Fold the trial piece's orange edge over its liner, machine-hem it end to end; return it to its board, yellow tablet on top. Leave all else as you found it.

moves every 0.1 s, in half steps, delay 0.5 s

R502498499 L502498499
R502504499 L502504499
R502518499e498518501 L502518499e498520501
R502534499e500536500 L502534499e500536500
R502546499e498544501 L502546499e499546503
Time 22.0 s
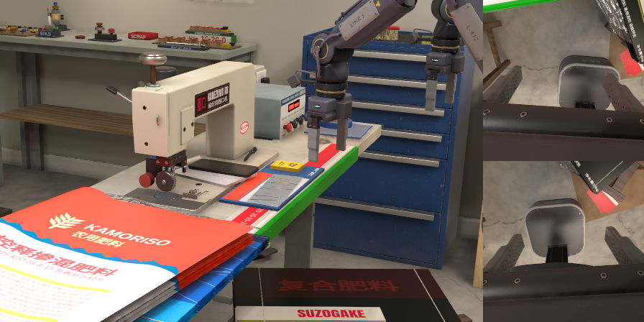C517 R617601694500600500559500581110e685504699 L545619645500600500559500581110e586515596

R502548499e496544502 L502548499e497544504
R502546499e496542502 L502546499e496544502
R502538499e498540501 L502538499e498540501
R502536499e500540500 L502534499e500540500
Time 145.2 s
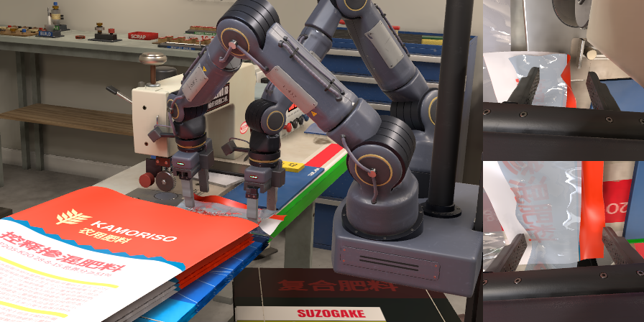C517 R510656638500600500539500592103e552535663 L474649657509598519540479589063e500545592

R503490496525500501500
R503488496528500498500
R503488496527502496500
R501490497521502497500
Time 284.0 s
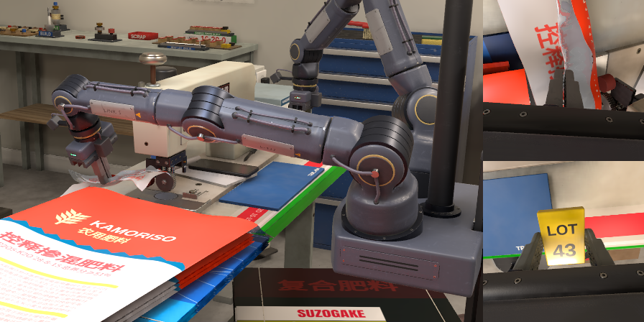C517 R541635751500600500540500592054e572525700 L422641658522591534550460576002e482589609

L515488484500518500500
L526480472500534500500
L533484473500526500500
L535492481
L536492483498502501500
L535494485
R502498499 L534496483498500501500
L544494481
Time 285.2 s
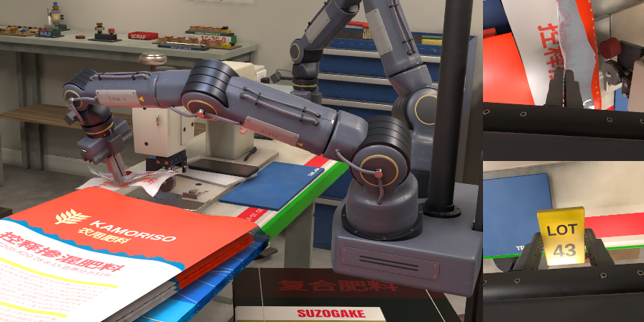C517 R541635751500600500540500592054e572525700 L434637650527592528563461567002e484572592

L597496471486480509500
L595496476486478509500
L591496487486474507500
L584496499487466504500
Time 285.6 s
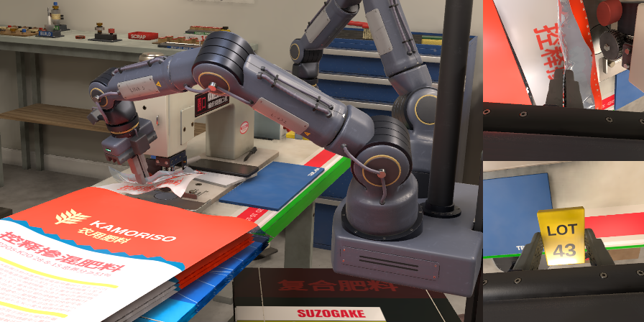C517 R541635751500600500540500592054e572525700 L450636644522594526562466571002e492555579

L580496515487454504500
L576498528487446502500
L573498536487444502500
L568498540487444502500
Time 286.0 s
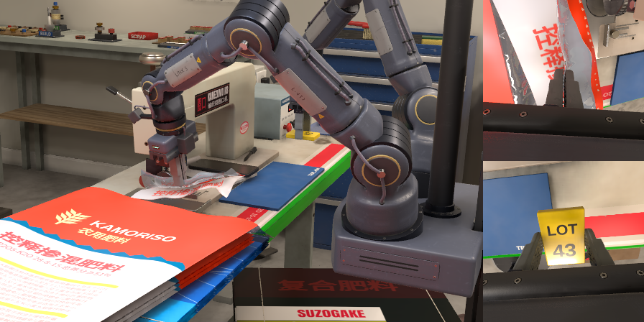C517 R541635751500600500540500592054e572525700 L470635639511598519549478584002e507539575

L566500550489442501500
L561504557491446500500
L556506571493450499500e504504573
L552508579493454499500
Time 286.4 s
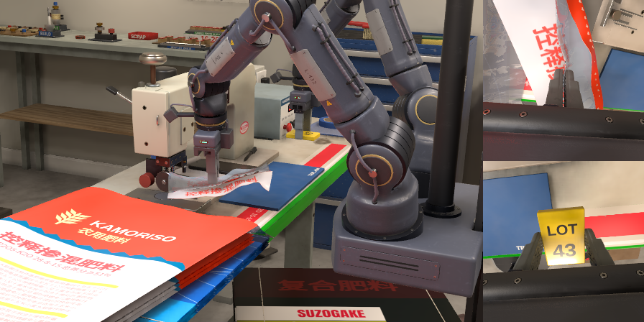C517 R541635751500600500540500592054e572525700 L487635645503599512515488598002e516531582

L547510584494456496500
L549512587496456497500
L547514588497458499500
L543514586497464499500
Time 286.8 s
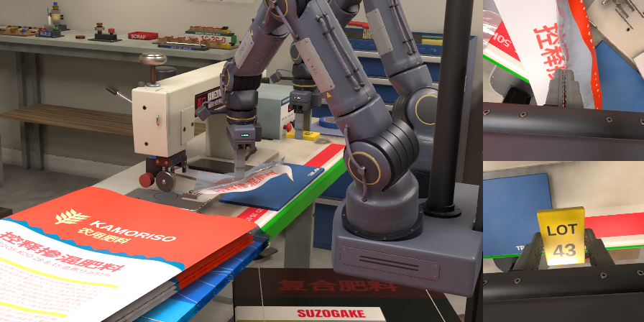C517 R541635751500600500540500592054e571525700 L500636658499600505474495597002e520529596

L542516586499468498500
L535516577502474499500
L526512559503482501500
L518506538501488502500
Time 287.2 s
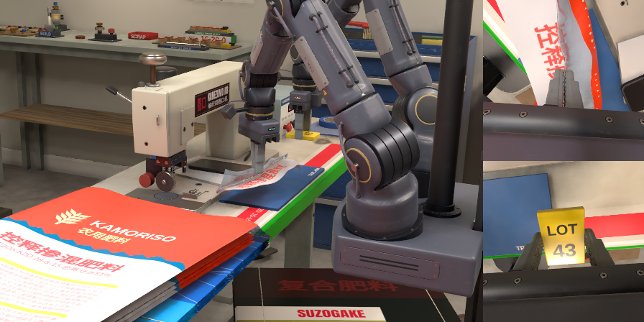C517 R541635751500600500540500592054e572525700 L510639677500600500445500583002e523533615

L510502517500494500500e500512513
L504500503
hold
hold
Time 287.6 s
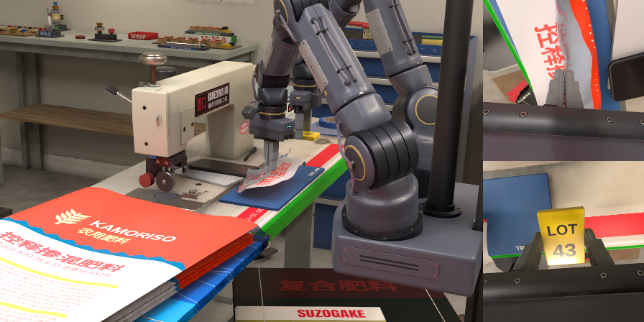C517 R541635751500600500540500592054e572525700 L518642694500600500429500571002e527538631

hold
hold
L498498496
hold
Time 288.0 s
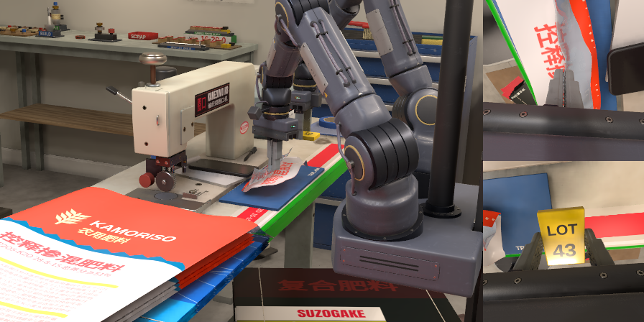C517 R541635751500600500540500592054e572525700 L519643697500600499427501569002e527540632

L498498496
hold
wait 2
L503518496
L503536496
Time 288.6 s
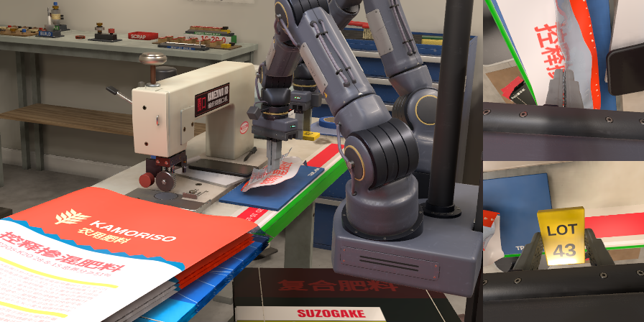C517 R541635751500600500540500592054e572525700 L518643696500600500427501569002e527540632

L504536498
L504528498
L503524496
L503520496
L501512497
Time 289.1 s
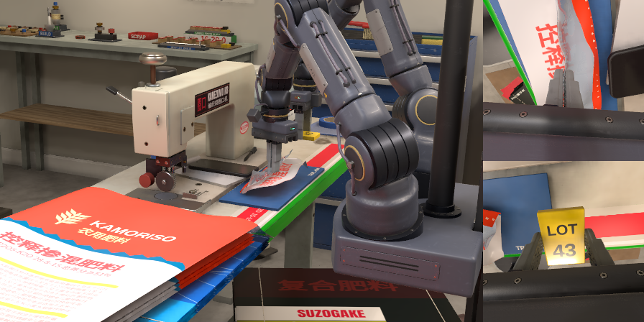C517 R541635751500600500540500592054e572525700 L519647696500600499427501569002e527541634

hold
L501498497
hold
L502498499500500500516
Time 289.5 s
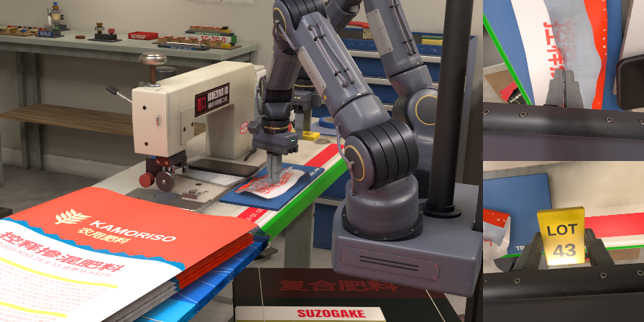C517 R541635751500600500540500592054e572525700 L519652696500600500427501569002e526544636

hold
hold
hold
hold
hold
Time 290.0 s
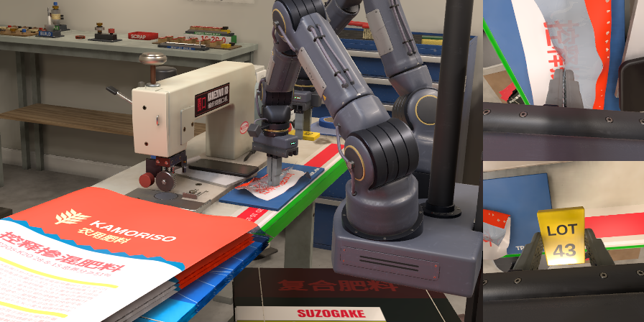C517 R541635751500600500540500592054e572525700 L519653696500600499427501569002e526544637

hold
hold
hold
hold
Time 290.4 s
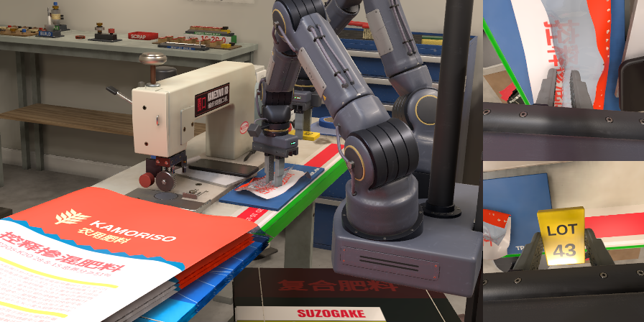C517 R541635751500600500540500592054e572525700 L519653696500600499427501569018e526544637

hold
L501476497
L501444497
L498422486
L492418469
R494498483 L483432446
R484500463 L474444424e493460421
R478500446 L469452408e491462411
R478498444 L470460406
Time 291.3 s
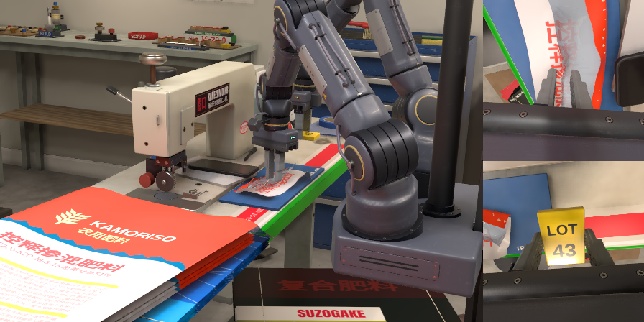C517 R541635751500600500540500592054e572525700 L519645696500600500427501569018e528539632

R478500444 L471466403
R478500444 L472474400
R476502441e492498464 L472478400
R476502441 L472482405
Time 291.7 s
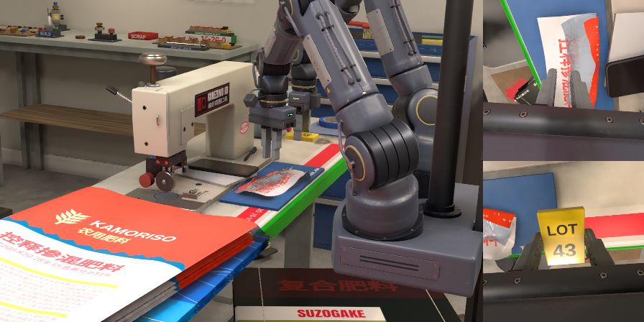C517 R538635746500600500540500592054e571524696 L515631683500600500427500569018e527530615

R474504433 L476486418
R468506420 L482488435
R467508418 L491492462
R465510419 L497496484
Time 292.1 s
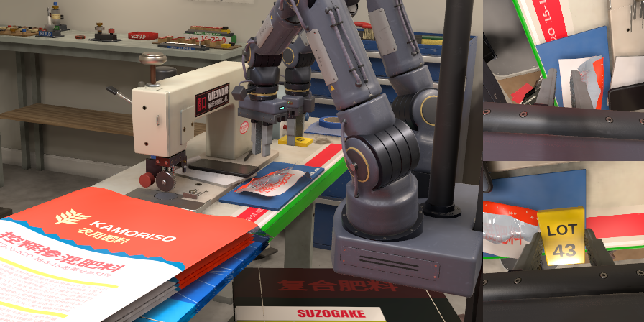C517 R533636734500600500540500592054e571524689 L508624661500600500427500569018e530524596

R471508430
R478506446e488508466
R488502470e491506478
R496500487
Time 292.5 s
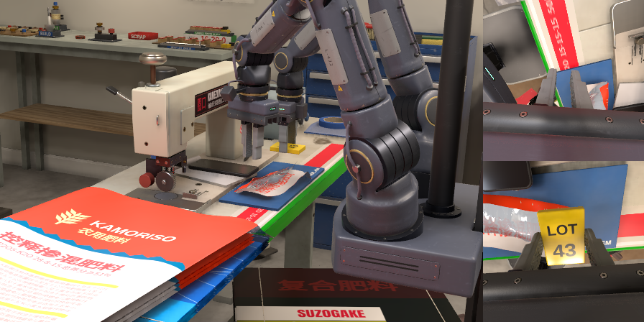C517 R527637718500600501540499592054e569524680 L503621645500600500427500569018e533522585

hold
hold
hold
hold
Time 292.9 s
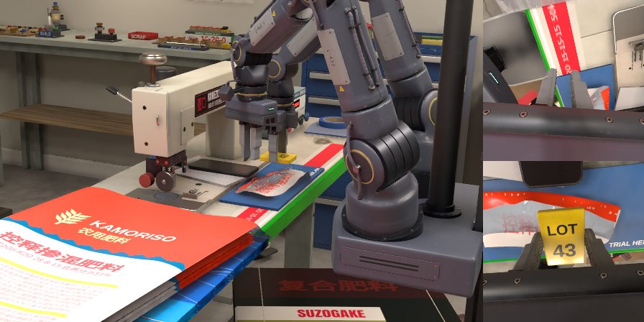C517 R521639704500600501540499592054e566525673 L503621644500600500427501569018e533522584

hold
L503500501
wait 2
R499502498
R488518488
R476534478
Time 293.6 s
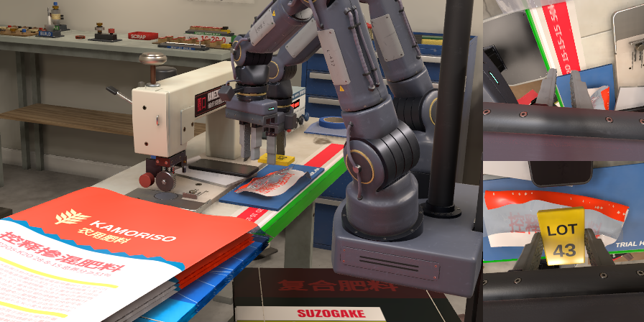C517 R520639704500600500540500592054e566525673 L503621644500600499427501569018e533522585

R478536482
R489528490
R496524495
R501522497
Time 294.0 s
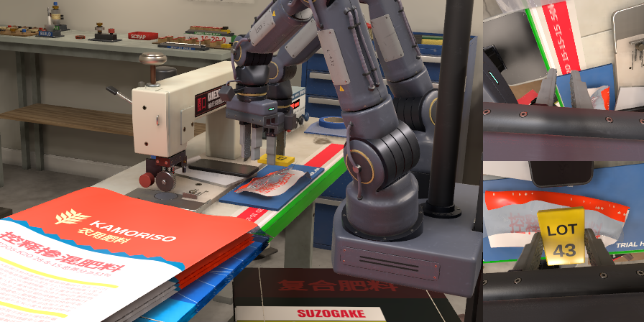C517 R519641702500600500540500592054e564526672 L503621644500600499427501569018e533522585

R502522499
R503520501
R503512501
hold
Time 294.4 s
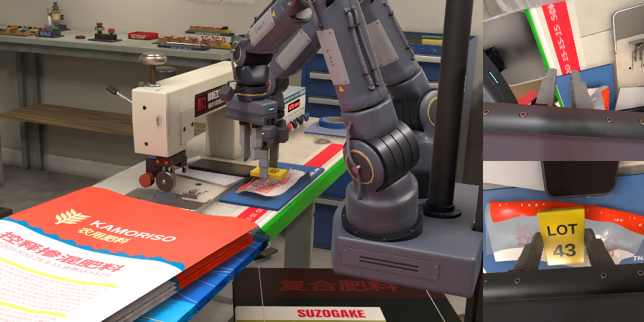C517 R515648700500600500540500592054e558530671 L503621644500600499427501569018e533522585

hold
R502500499500502500518
hold
R502498499500500500500
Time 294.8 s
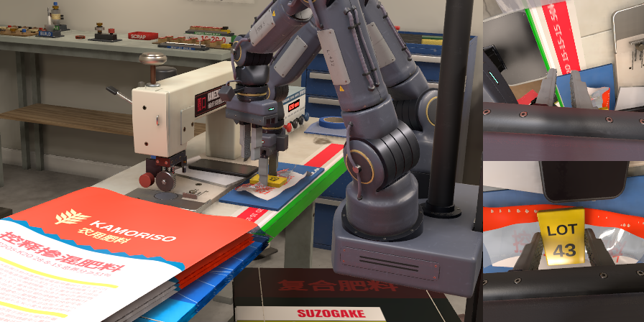C517 R516653700500600500540500592054e555532672 L503621644500600499427501569018e533522585

R502498499
hold
hold
hold
R502480499
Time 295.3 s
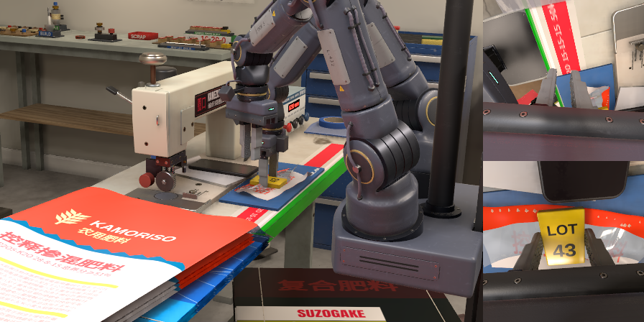C517 R516653700500600500540500591061e555532672 L503621644500600499427501569018e533522585

R502450499
R508430503
R520420508e561466493
R536426516e569466500
R552436520e574468511
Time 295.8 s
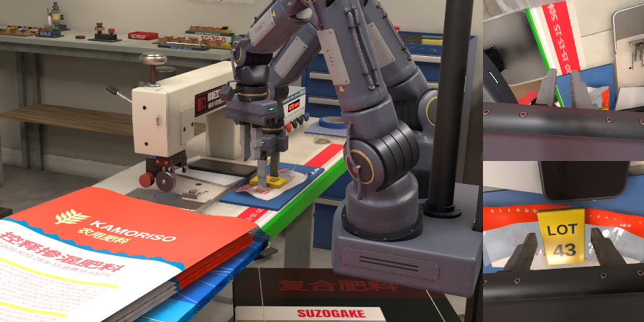C517 R516652700500600500540500592072e556531672 L503621644500600499427501569018e533522585

R553450519e567474514
R543462515e554482512
R524478508e529492506
R511490504
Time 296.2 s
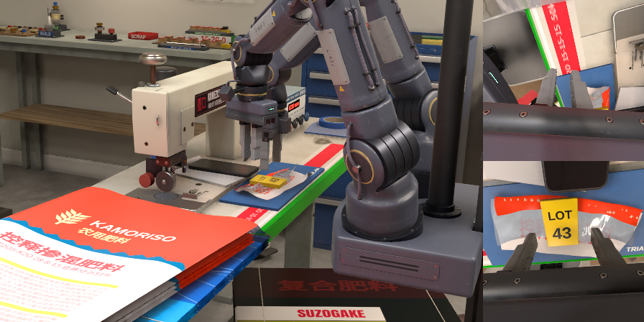C517 R518637701500600500540500592072e570524671 L503621644501600499427501569018e533522585

R504498500
hold
hold
hold
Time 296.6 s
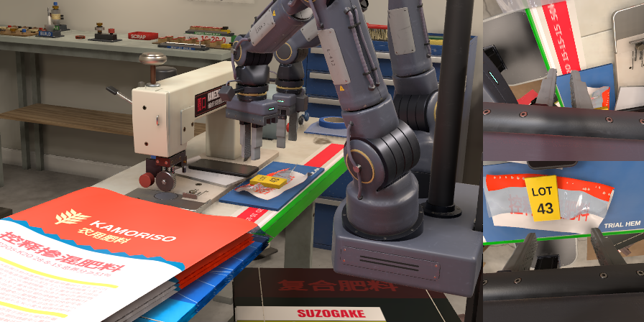C517 R528627705500600500540500592072e582519674 L503621644500600499427501569018e533522585

hold
hold
hold
hold
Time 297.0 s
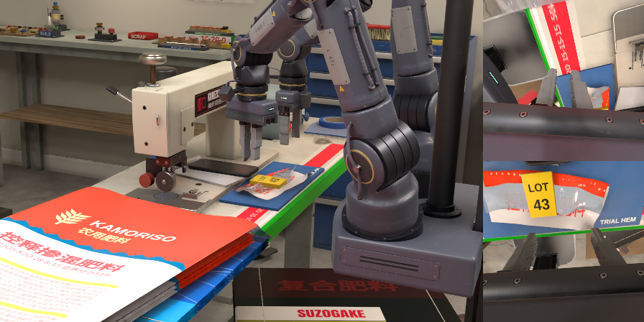C517 R529627705500600500540500592072e582519674 L503621644500600499427501569018e533522585

hold
hold
hold
hold
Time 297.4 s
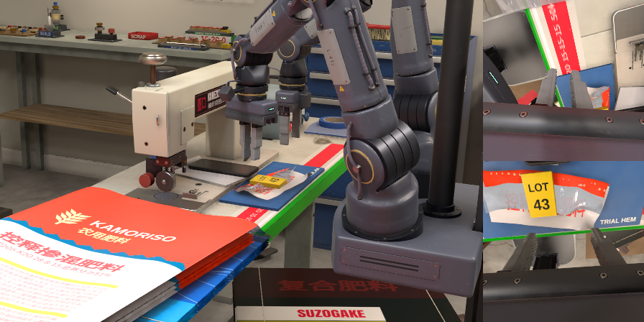C517 R529627705500600500540500592072e582519674 L503621644500600499427501569018e533522585

hold
hold
hold
hold
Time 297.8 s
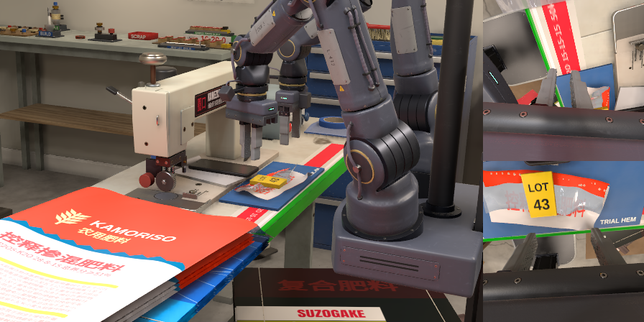C517 R529627705500600500540500592072e582519674 L503621644500600499427501569018e533522585

done
